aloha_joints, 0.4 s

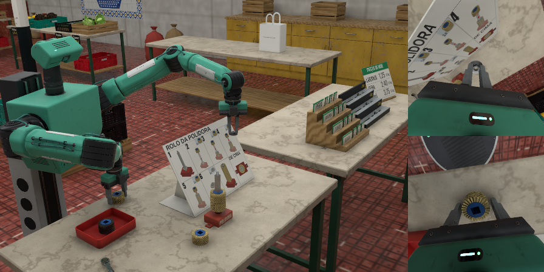R joints 95 11 -116 132 -104 68 -43, 303 -8 18, 0 0 -100, 25 97 0, 70. L joints 120 29 -125 70 -59 83 143, 716 260 267, 0 0 -100, 92 39 0, 16. Torso joints 582. Base. Camera 1284 -1365 919, -37 86 -36, 92 38 -3
[2.101, 0.511, -2.178, 1.219, -1.032, 1.446, 2.502, 0.14, 1.657, 0.193, -2.019, 2.304, -1.814, 1.195, -0.749, 0.63, 0.582, 0.000, 0.000, 0.000]

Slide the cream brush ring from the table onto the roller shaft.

[2.101, 0.512, -2.178, 1.220, -1.033, 1.446, 2.502, 0.00, 1.678, 0.200, -1.997, 2.317, -1.784, 1.204, -0.754, 0.48, 0.582, 0.000, 0.000, 0.000]
